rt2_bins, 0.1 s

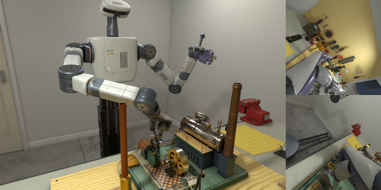R 554 33 81, -1 1 -100, -41 91 1, 13, tips 18 28 124, 15 65 125, 6 45 62, -10 43 56, -22 42 51. L 471 319 436, 45 -88 11, -88 -42 24, 96, tips 15 12 123, 21 -106 124, 4 -106 125, -13 -107 122, -28 -104 102. Camera 1179 -344 462, -87 42 -26, 44 90 0

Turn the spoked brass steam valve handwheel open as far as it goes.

0 128 128 128 128 128 128 255 127 128 128 128 127 127 128 128 128 128 128 128 128 128 128 128 128 128 128 128 128 0 128 128 128 128 128 128 128 128 128 128 128 128 128 128 128
